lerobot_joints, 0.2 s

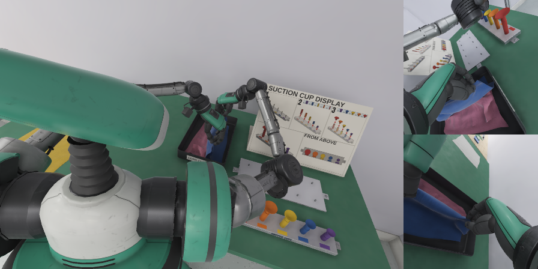R joints 72 58 -35 84 93 -82 -49, 597 -329 96, 15 -4 -99, 46 89 3, 0, tips 17 41 125, 21 58 125, 3 48 127, -13 48 121, -28 49 109. L joints 114 -12 -92 63 123 -61 -39, 422 -269 97, 1 0 -100, 31 95 0, 0, tips 17 -47 122, 21 -62 124, 4 -50 126, -12 -53 121, -28 -55 109. Torso joints 163. Base. Camera -123 -148 619, 74 -10 -67, -4 -99 11
{"right_j1.pos": 71.5, "right_j2.pos": 58.2, "right_j3.pos": -34.5, "right_j4.pos": 83.6, "right_j5.pos": 92.8, "right_j6.pos": -82.4, "right_j7.pos": -49.2, "right_grip.pos": 0, "right_thumb_x.pos": 16.6, "right_thumb_y.pos": 41.0, "right_thumb_z.pos": 124.5, "right_index_x.pos": 21.0, "right_index_y.pos": 58.0, "right_index_z.pos": 124.7, "right_middle_x.pos": 3.3, "right_middle_y.pos": 48.2, "right_middle_z.pos": 126.6, "right_ring_x.pos": -12.8, "right_ring_y.pos": 47.7, "right_ring_z.pos": 121.1, "right_little_x.pos": -27.9, "right_little_y.pos": 48.7, "right_little_z.pos": 109.4, "left_j1.pos": 113.6, "left_j2.pos": -11.7, "left_j3.pos": -91.5, "left_j4.pos": 62.9, "left_j5.pos": 122.5, "left_j6.pos": -61.2, "left_j7.pos": -39.4, "left_grip.pos": 0, "left_thumb_x.pos": 17.2, "left_thumb_y.pos": -47.3, "left_thumb_z.pos": 121.8, "left_index_x.pos": 20.9, "left_index_y.pos": -61.9, "left_index_z.pos": 124.0, "left_middle_x.pos": 3.6, "left_middle_y.pos": -50.4, "left_middle_z.pos": 125.6, "left_ring_x.pos": -12.3, "left_ring_y.pos": -53.4, "left_ring_z.pos": 121.4, "left_little_x.pos": -27.8, "left_little_y.pos": -54.8, "left_little_z.pos": 109.4, "t1.pos": 162.5, "forward.pos": 0.0, "left.pos": 0.0, "turn_left.pos": 0.0}

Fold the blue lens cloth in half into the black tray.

{"right_j1.pos": 70.5, "right_j2.pos": 57.2, "right_j3.pos": -35.2, "right_j4.pos": 84.1, "right_j5.pos": 91.8, "right_j6.pos": -80.7, "right_j7.pos": -48.6, "right_grip.pos": 0, "right_thumb_x.pos": 16.1, "right_thumb_y.pos": 49.3, "right_thumb_z.pos": 121.7, "right_index_x.pos": 21.5, "right_index_y.pos": 56.0, "right_index_z.pos": 124.0, "right_middle_x.pos": 4.1, "right_middle_y.pos": 43.8, "right_middle_z.pos": 124.5, "right_ring_x.pos": -12.7, "right_ring_y.pos": 47.0, "right_ring_z.pos": 122.0, "right_little_x.pos": -27.8, "right_little_y.pos": 48.7, "right_little_z.pos": 109.4, "left_j1.pos": 112.3, "left_j2.pos": -9.4, "left_j3.pos": -92.2, "left_j4.pos": 65.4, "left_j5.pos": 121.7, "left_j6.pos": -60.2, "left_j7.pos": -39.7, "left_grip.pos": 0, "left_thumb_x.pos": 17.0, "left_thumb_y.pos": -53.5, "left_thumb_z.pos": 119.0, "left_index_x.pos": 20.7, "left_index_y.pos": -60.1, "left_index_z.pos": 123.5, "left_middle_x.pos": 4.1, "left_middle_y.pos": -46.6, "left_middle_z.pos": 123.8, "left_ring_x.pos": -12.3, "left_ring_y.pos": -53.7, "left_ring_z.pos": 121.3, "left_little_x.pos": -27.7, "left_little_y.pos": -54.7, "left_little_z.pos": 109.4, "t1.pos": 162.6, "forward.pos": -0.1, "left.pos": -0.2, "turn_left.pos": 0.0}
